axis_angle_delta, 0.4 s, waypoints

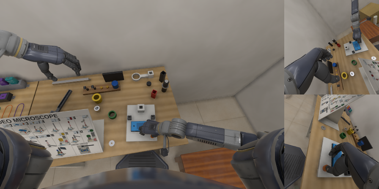R 254 -34 46, 0 0 -100, 31 95 0, 37, tips 14 20 124, 23 72 126, 7 72 125, -10 40 66, -22 39 60. L 400 291 392, 0 0 -100, -36 93 0, 69, tips 15 -5 125, 21 -89 126, 4 -89 125, -12 -90 122, -27 -89 109. Base. Head 0 60. Camera 98 1 773, 49 0 -87, 0 -100 0

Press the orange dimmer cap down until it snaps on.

right position: 0.0 -0.1 -1.8; rotation: -0.99 -0.11 -0.03 0.1; gripper: 3.5; thumb: 0.0 0.2 0.0; index: 0.0 0.0 0.0; middle: 0.0 0.0 0.0; ring: 0.0 0.0 0.0; little: 0.0 0.0 0.0
left position: 0.0 0.0 0.0; gripper: 7.0; thumb: 0.0 0.0 0.0; index: 0.0 0.1 0.0; ring: 0.0 0.0 0.0; little: 0.0 0.0 0.0
base: 0.0 0.0 0.0
head: 0.1 -0.1
